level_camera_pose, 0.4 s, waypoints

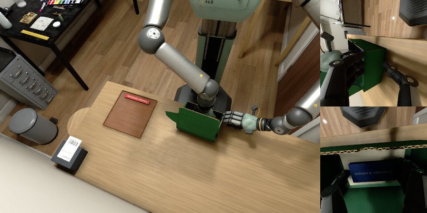R 128 924 400, -1 100 -2, 91 1 -42, 112, tips 0 -67 145, 23 63 147, 0 62 146, -23 62 147. L 255 892 377, -76 55 35, 50 83 -24, 43, tips 0 31 145, 23 -29 147, 0 -29 147, -23 -29 146. Base. Camera 1774, -8 88 47, 100 9 0
R532731350499600498591501458112t500500500i500500500m500500500r500500500 L564723344424555535550583476043t500500500i500500500m500500500r500500500 B500500500

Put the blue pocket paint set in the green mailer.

R532726350498600499591501458111t500501500i500501500 L564725345425557534552582476028i500512498m500510499r500506499
